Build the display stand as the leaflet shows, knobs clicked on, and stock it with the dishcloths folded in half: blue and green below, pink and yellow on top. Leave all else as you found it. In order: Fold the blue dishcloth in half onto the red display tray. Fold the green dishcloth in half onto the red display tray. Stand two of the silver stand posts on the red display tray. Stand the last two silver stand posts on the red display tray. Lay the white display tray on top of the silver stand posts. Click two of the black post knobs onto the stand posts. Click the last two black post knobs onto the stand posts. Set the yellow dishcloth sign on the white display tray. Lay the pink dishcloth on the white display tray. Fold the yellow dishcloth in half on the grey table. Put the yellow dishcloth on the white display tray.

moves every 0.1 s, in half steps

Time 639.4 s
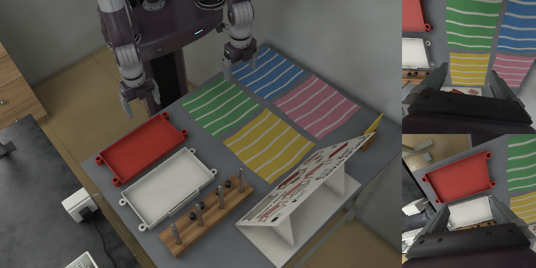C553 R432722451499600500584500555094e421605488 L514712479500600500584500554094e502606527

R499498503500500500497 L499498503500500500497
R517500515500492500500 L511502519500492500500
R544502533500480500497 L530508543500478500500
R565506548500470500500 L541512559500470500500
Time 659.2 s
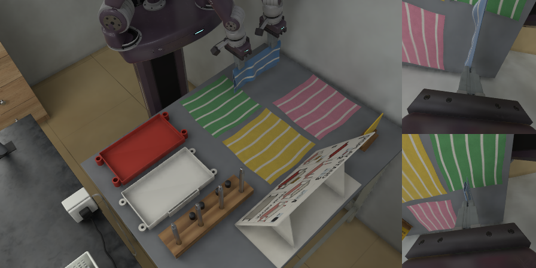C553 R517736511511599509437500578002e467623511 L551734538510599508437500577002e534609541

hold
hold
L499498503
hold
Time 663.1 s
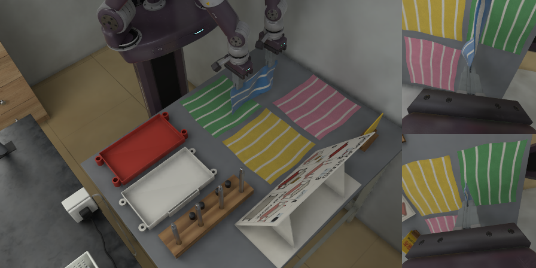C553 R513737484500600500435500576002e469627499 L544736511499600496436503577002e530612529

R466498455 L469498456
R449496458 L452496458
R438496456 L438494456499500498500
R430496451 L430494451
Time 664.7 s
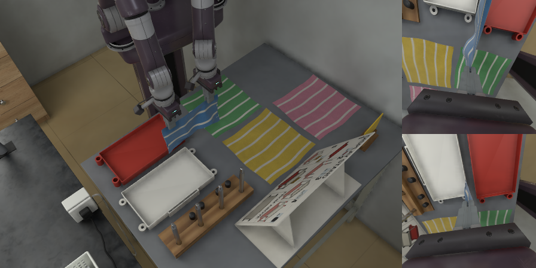C553 R450737442501600501435500576002e434618473 L484735470501600499436501577002e486619507

R405506464 L405508464
R410506465 L408508466
R416506466 L415508469
R424506467 L425508469
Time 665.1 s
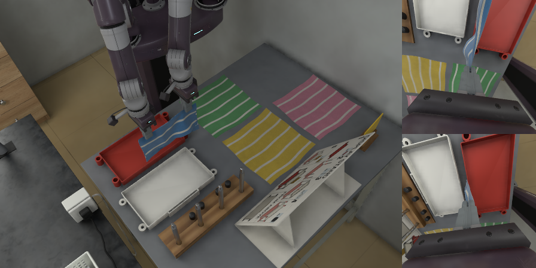C553 R431739435501600501435500576002e423619468 L464737462501600499436501577002e475625504

R435506469497500502500 L436508471
R445506470 L445508473
R453508471 L453508474499500503500
R460508474 L461510476
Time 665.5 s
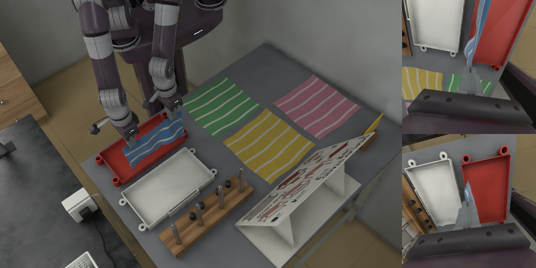C553 R419741428501600500435500576002e416622464 L452739456501600499436501576002e468632502

R467508477 L467510477
R472508478 L472512478
R477510477 L478512479
R486508483 L487510485
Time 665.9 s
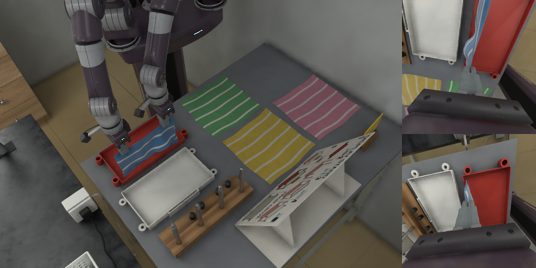C553 R412743423500600500435500576002e413625460 L446742451500600500436501576002e465638499

R493502493 L494504495
hold
hold
hold
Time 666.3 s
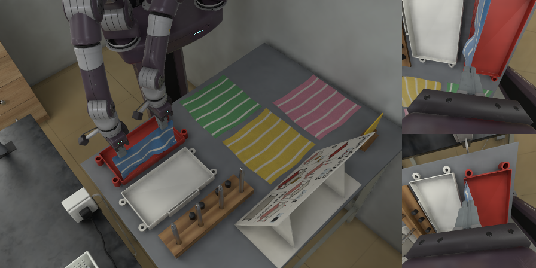C553 R411744422500600500435500576002e412626459 L445742450500600499436501576002e465640499

R501498502
L501498502
R502498503 L503500501
hold
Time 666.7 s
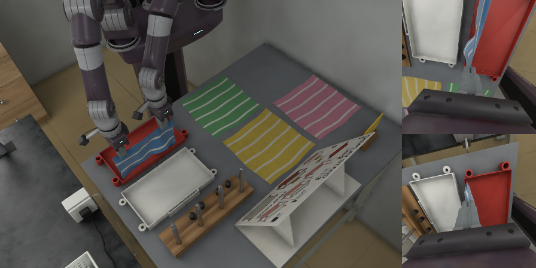C553 R412744421500600500435500576002e412626459 L445742449500600499436500576002e465640499

R502498503
hold
hold
hold
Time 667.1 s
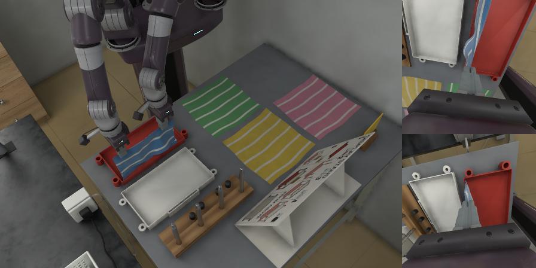C553 R412744422500600500435500576002e412626459 L445743449500600499436501576002e465640499

hold
hold
hold
hold
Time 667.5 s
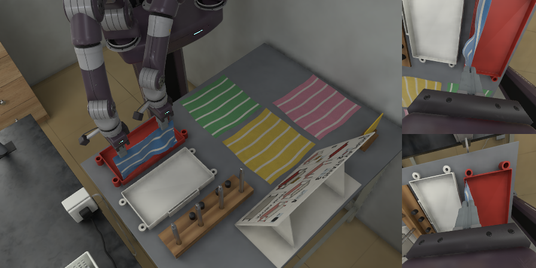C553 R412744422500600500435500576002e412626459 L445743449500600499436501576002e465640499

R498500508 L502504510
R497506514 L504510519
R496510515500500500500 L502514523
R495510513 L502514520
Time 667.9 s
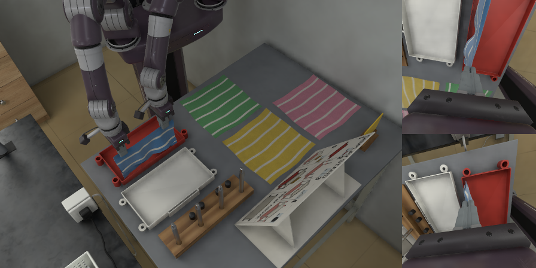C553 R411746424500600500435500576002e412627459 L445745452500600499436501577002e464639499

R494514512 L501518516
R494518509 L499520513
R495520506 L498524511
R492522506 L496524512
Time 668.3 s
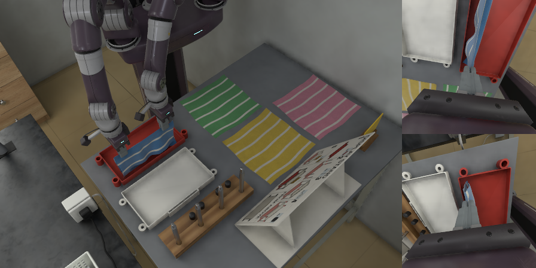C553 R410750426501600501435500576002e411629458 L444750454500600499436501577002e463641499

R486526512 L493526517
R483528517 L487528524
R480528524 L484530530
R477528526 L483530531
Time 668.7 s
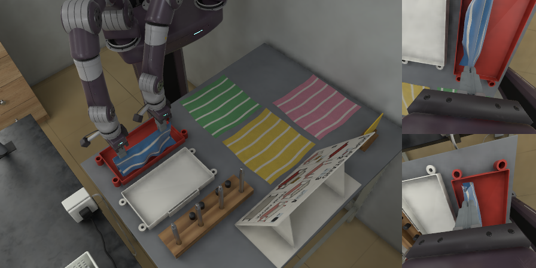C553 R407756430501600501435500576002e409633456 L441756458500600499436501577002e460644499

R477528526 L483530531
R479526522 L483530529
R479524522 L485528527
R479524522 L485526527
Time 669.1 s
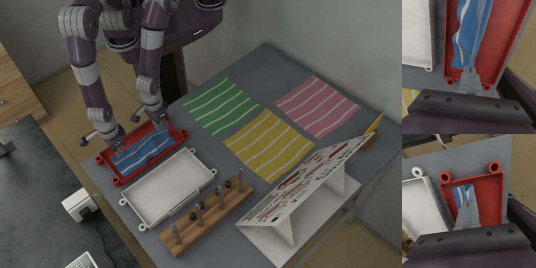C553 R403762435501600501435500576002e406637455 L436762463499600499436501577002e457648499

R480524521 L486526529
R479524519 L485526527
R481522518 L487524526
R481520518 L487522526
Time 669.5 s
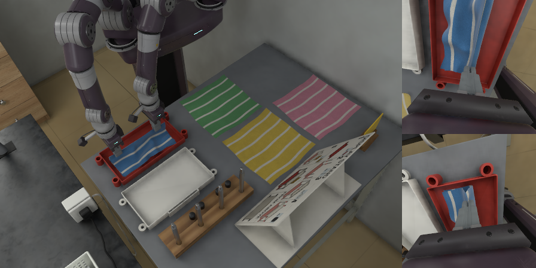C553 R399768439501600501435500576002e402641455 L433767467499600499436501577002e453651500

R480518521 L487522526
R481518518 L488520525
R481518518 L488520525
R481516515e486516507 L490518524e489510505
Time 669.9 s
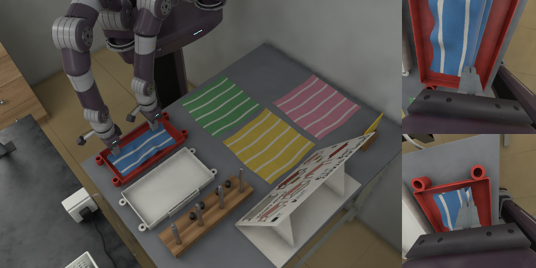C553 R396772443501600501435500576002e399645455 L429771471499600499436501577002e450654501

R488508511e490510507 L495510518
Re496504501
L505500507
hold
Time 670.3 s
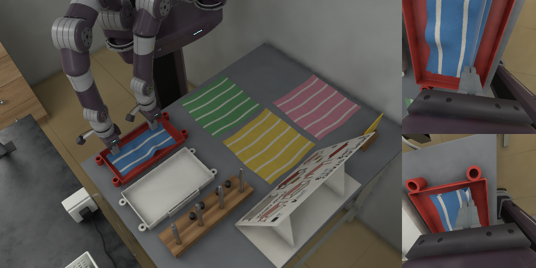C553 R395773444501600501435500576002e398646456 L429772472499600499436501577002e449655502

hold
R497498499498500501510 L502500506502500499510
R498498501498500501514e501502504 L500500507502500499514e498502501
R500498507e502502506 L497498502
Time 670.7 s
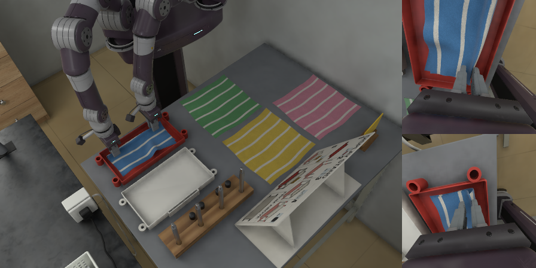C553 R395773444501600500435500576016e398646457 L428772473499600499436500577016e448655502

R500498510e501502512 L495498503e497504499
R497496509e499500513 L495496506
R494494512500500500503e497498509 L492494510500500500503
R492488510e495492511 L494490512
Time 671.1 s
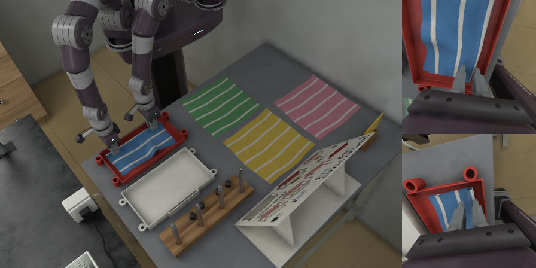C553 R394772446500600500435500576019e398646459 L427772474500600500436500577019e448655502

R494484509500500500504 L494484509500500500504
R499474506 L499472506
R505462504500500500505 L504458502500500500505
R510450500 L509444499
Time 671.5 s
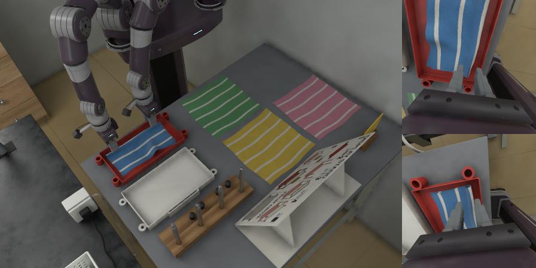C553 R394766446500600500435500576028e398641462 L427765474500600499436500577028e448649504

R516444499500500500507 L516440499500500500507
R527444496 L527440496
R539448497500500500507 L538446495500500500507
R555452496 L554452497
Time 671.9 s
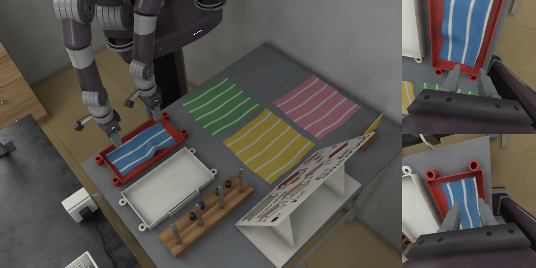C553 R400755445500600499435500576042e403631466 L433753473499600499436500577042e453639505

R564456497 L562456498
R544472501 L545472498
R518488502502500499500
L501500502501500497500
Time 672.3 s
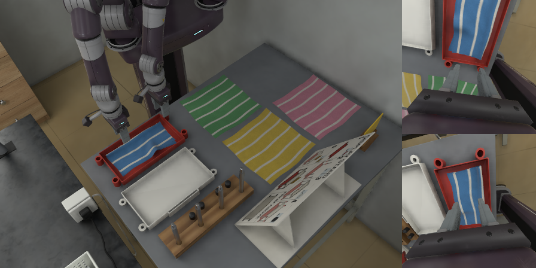C553 R407750445500600500435500576042e409626468 L441749473499600499436500577042e459632505

R498500501
L499498503
R509498506500500500503 L509498506500500500503
R543498526500502500500 L542498522
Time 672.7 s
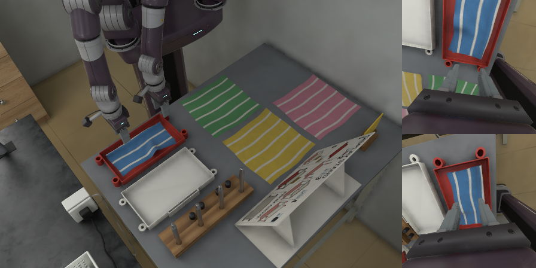C553 R408750445500600500435500576045e409626468 L442749473500600499436501577045e459632505

R575498548500502500504 L577498541
R591498558 L594498552500502500500
R593498557499502498500 L595498553500502500504
R588500556 L590498549500502500500
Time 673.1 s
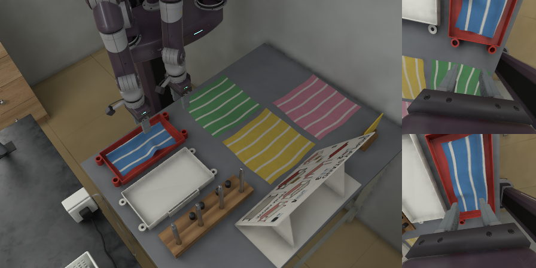C553 R427750456500600500437500577047e422624472 L461749483499600499436500577049e468627505

R584500554502502499504 L586498547
R581500551502502499500 L581500546501502497500
R577498549502504499503e554502536 L577500544501504497505
R573498546e548502537 L574500544
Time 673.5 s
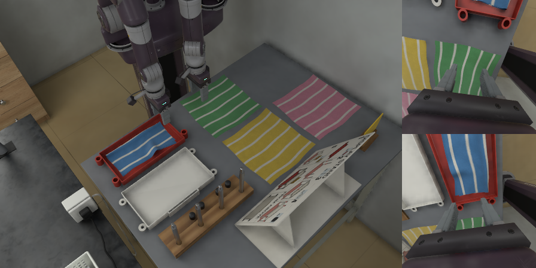C553 R443751466499600500438499579054e435624478 L478749492500600499438501579054e479624505

R570498544499502498500e546500539 L570500542
R564498543499502498500e542502536 L563500539500502500500e530498498
R560500541 L558500538500504500500
R558502538 L554504536
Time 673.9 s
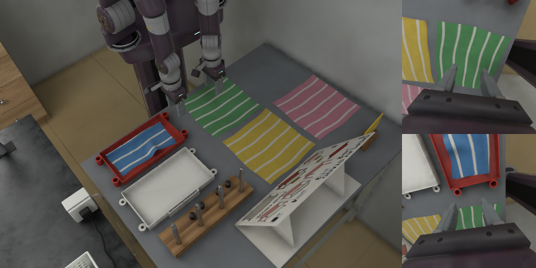C553 R456751475499600500439500579054e445624485 L491749500499600499439500580054e491623505

R552508537502500499503 L551510535502500499503
R550516534 L547518533
R547526533 L544526533
R544534533 L542534532
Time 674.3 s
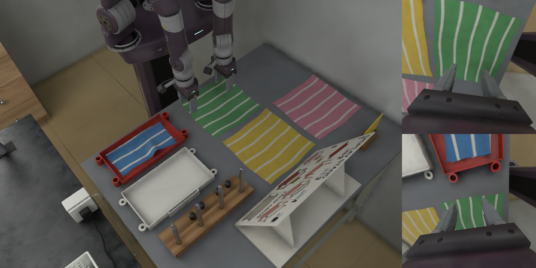C553 R467755481499600500439500579057e453628490 L501754507499600500439500579057e501627504

R542538532 L539538529
R538542530 L537542528499500498500
R534546528 L531546527
R531550524 L528550527
